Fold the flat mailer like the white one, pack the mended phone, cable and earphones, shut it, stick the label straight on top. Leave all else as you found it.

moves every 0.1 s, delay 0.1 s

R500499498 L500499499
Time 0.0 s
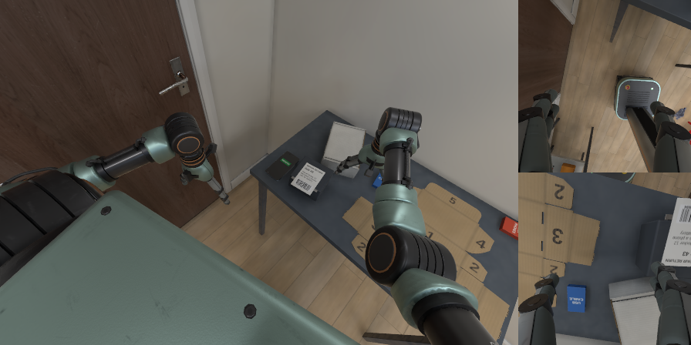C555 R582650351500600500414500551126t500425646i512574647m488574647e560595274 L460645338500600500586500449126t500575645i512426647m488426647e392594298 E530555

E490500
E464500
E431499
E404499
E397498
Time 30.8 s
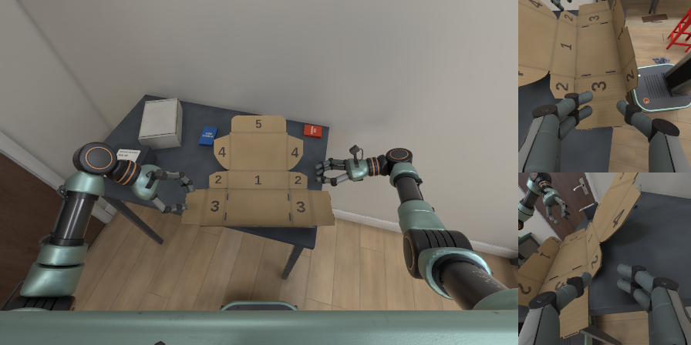C555 R551655361407535507519531593036t500473646i512526646m488526647e586612282 L447641330561579503486514402033t500526646i512475646m488475646e402618253 E500555

R500499500
hold
L501500499
hold
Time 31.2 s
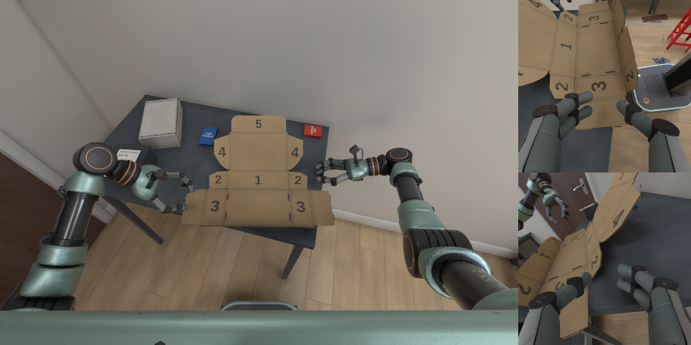C555 R551655361407535507519531593036t500473646i512526646m488526647e586612283 L447641330561579503486514402033t500526646i512475646m488475646e402618253 E500555

hold
hold
R493500498500499500500
R485500497500498500500
R474501497500495500500
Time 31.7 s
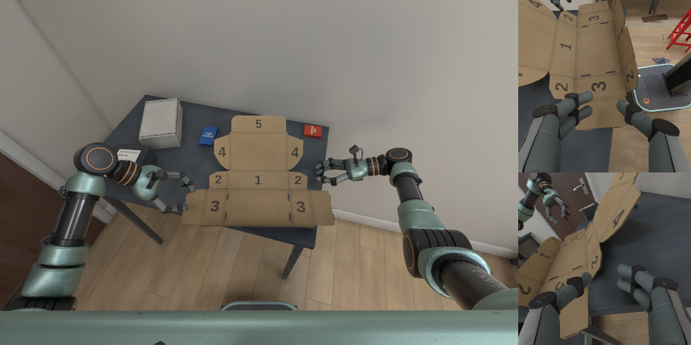C555 R551655361407535507519531593036t500473646i512526646m488526647e586612283 L447641330562579503486514402033t500526646i512475646m488475646e402619253 E500555

R466501498500493500500
R463500500500492500500
R464500501500492500500
R469500501501493500500
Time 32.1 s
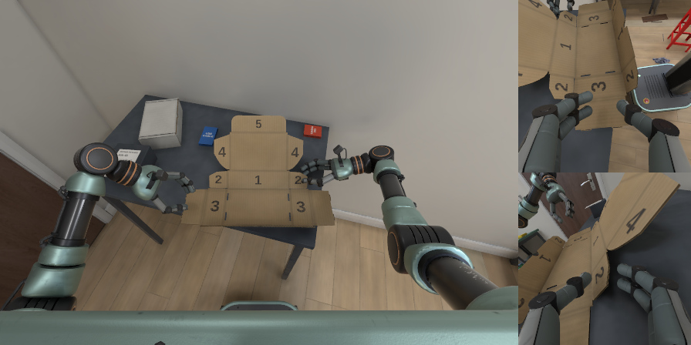C555 R538656360406535499510531594036t500473646i512526646m488526647e579612286 L447641330562579503486514402033t500526646i512475646m488475646e402619253 E500555

R473500501501494500500
R480500500500496500500
R487499500500497500500
R493499499
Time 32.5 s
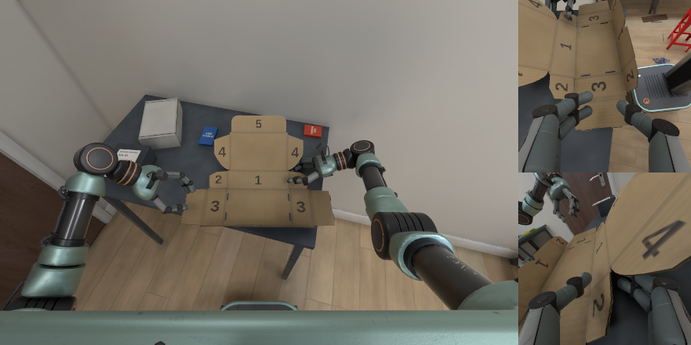C555 R527657361407535491502531595036t500473646i512526646m488526647e572610291 L447641330562579503486514402033t500526646i512475646m488475646e402619253 E500555

hold
hold
hold
hold
hold
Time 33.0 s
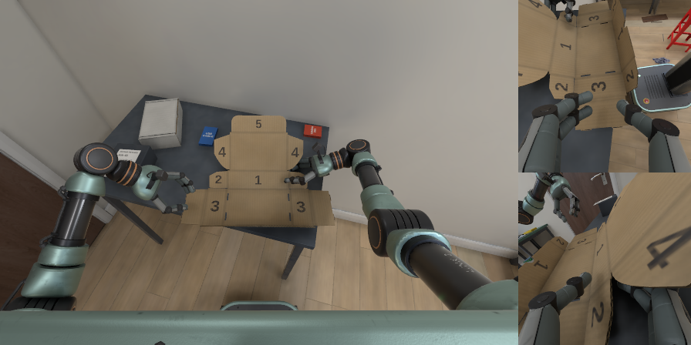C555 R525657361407535489501531595036t500473646i512526646m488526647e570609292 L447641330562579503486514402033t500526646i512475646m488475646e402619253 E500555

R501499499
hold
R501499499
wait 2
Rt500504500i500497500m500496500
Rt500505500i500496500m500495500
R501498498t500505500i500496500m500495500
Rt500505500i500496500m500495500
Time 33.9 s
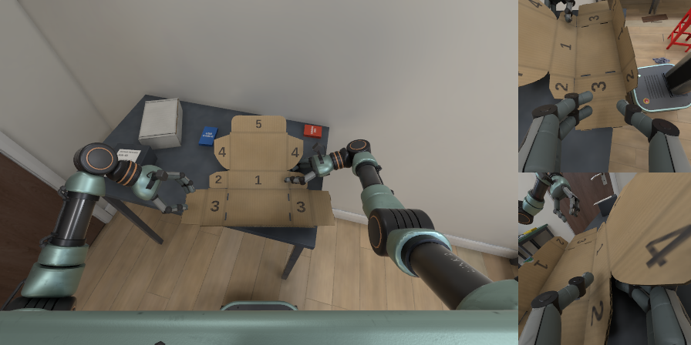C555 R525657361407535490501531595029t500477646i512523646m488522647e571609292 L447641330562579503486514402033t500526646i512475646m488475646e402619253 E500555

Rt500505500i500496500m500495500
Rt500505500i500496500m500495500
Rt500505500i500496500m500495500
Rt500505500i500496500m500495500
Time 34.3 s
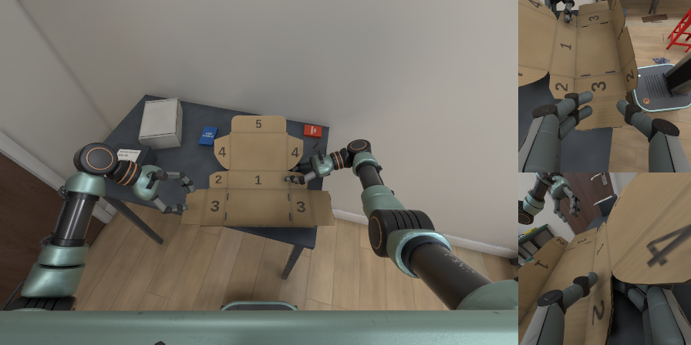C555 R525657361407535489501531595018t500483645i512519646m488517647e571609292 L447641330562579503486514402033t500526646i512475646m488475646e402619253 E500555

Rt500505500i500496500m500495500
Rt500505500i500496500m500495500
Rt500505500i500501500m500495500
Rt500500499i500501500m500495500
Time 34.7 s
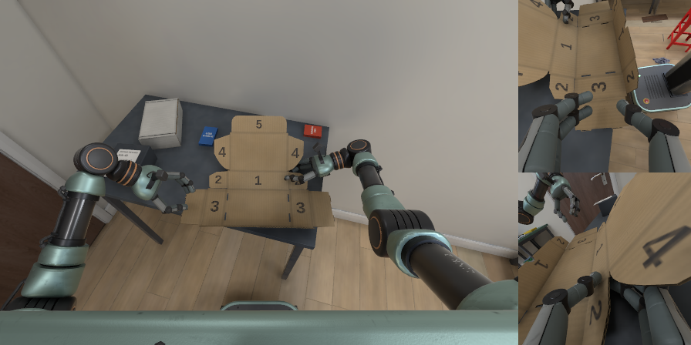C555 R525657361407535489501531595009t500488646i512516647m488511647e571609292 L447641330562579503486514402033t500526646i512475646m488475646e402619253 E500555

Rt500499500m500495500
Rt500506497i500495498m500496498
Rt500518492i500486495m500489494
Rt500527485i500479491m500483490
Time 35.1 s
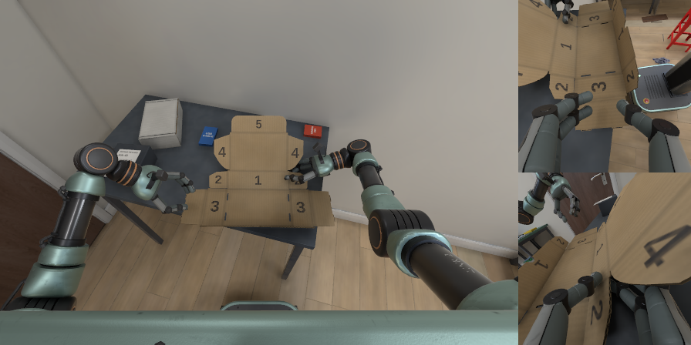C555 R525657361407535489501531595004t500490645i512517646m488505646e571609292 L447641330562579503486514402033t500526646i512475646m488475646e402619253 E500555

R500499498t500527484i500476489m500483490
Ri500476489
Rt500524485
R500499498
hold
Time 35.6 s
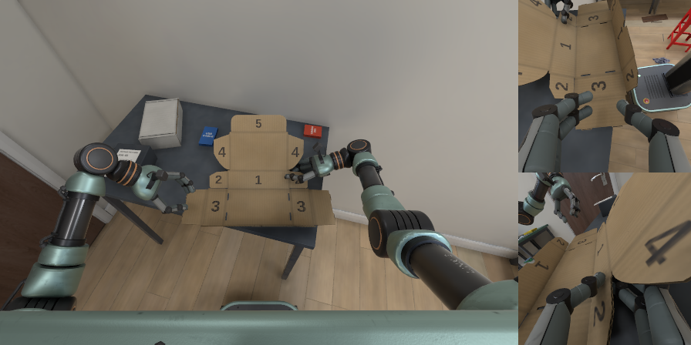C555 R525656361407535490501531595000t500493644i512516646m488503644e571609292 L447641330562579503486514402033t500526646i512475646m488475646e402619253 E500555

hold
R501499498
hold
R501499498
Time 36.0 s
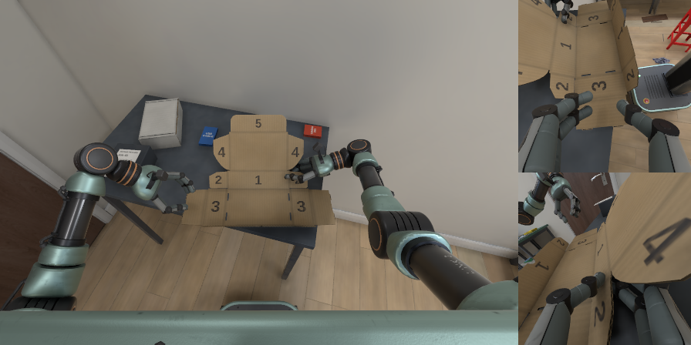C555 R525656360407535489501531595000t500493644i512515646m488503644e571610291 L447641330562579503486514402033t500526646i512475646m488475646e402619253 E500555

R501499498
R501498498
hold
R500499498
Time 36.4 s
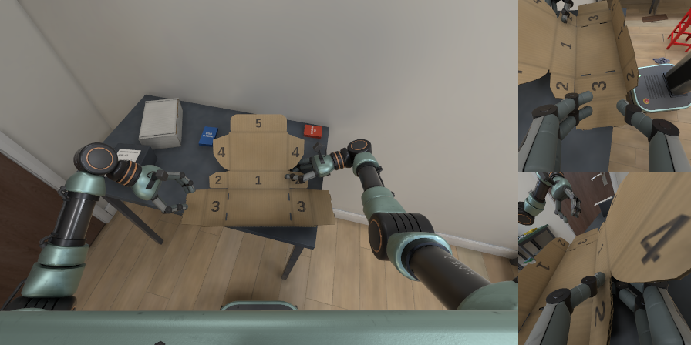C555 R525656360407535489501531595000t500493644i512514646m488503644e571610291 L447641330562579503486514402033t500526646i512475646m488475646e402619253 E500555

R500499498
R500498497
Ri500479490m500482490
R500498497501500500500
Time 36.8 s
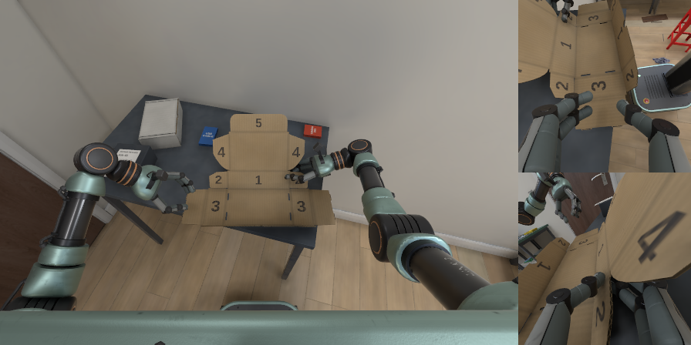C555 R525655360407535489501531595000t500493644i512513645m488504644e571611290 L447641330562579503486514402033t500526646i512475646m488475646e402619253 E500555

R500496495505500499500
R500494491510500500500
R500493488516500500500
R500493487520500500500
